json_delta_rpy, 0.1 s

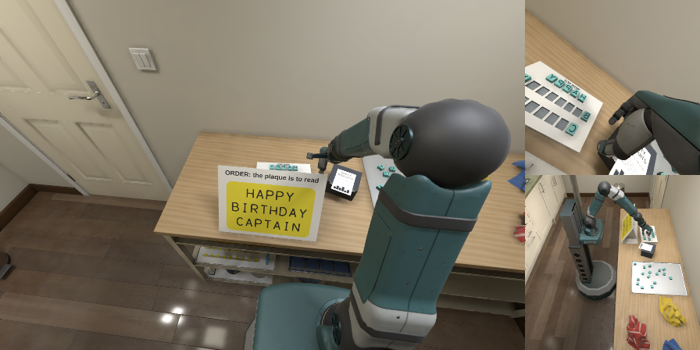R 573 22 130, -8 7 -99, 99 -8 -9, 20, tips 15 22 124, 15 71 125, 7 43 74. Base. Camera 16 182 747, 63 7 -77, 12 -99 0

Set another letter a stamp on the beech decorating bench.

{"arm": {"position": {"x": -5.8, "y": -31.0, "z": 0.7}, "rotation": {"roll": -1.4, "pitch": 0.4, "yaw": -1.1}}}
